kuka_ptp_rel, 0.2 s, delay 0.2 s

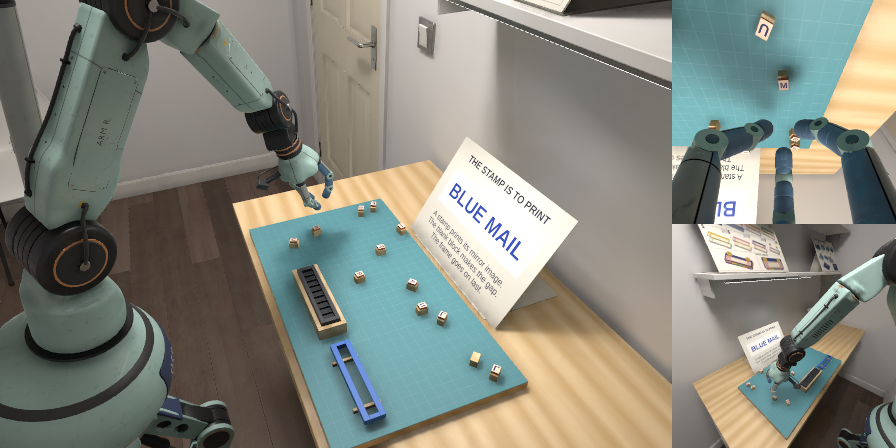R joints -29 18 118 -37 19 -3, 442 215 124, 36 5 -93, 40 89 20, 25, tips 0 -21 147, 18 10 147, -18 10 147. Torso joints 252. Base. Camera 169 -698 755, 26 76 -60, 94 -35 -3

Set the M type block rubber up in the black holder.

PTP_REL {A1 0.01, A2 2.17, A3 -0.19, A4 -4.97, A5 -1.07, A6 4.61}
GRIP(25.0)
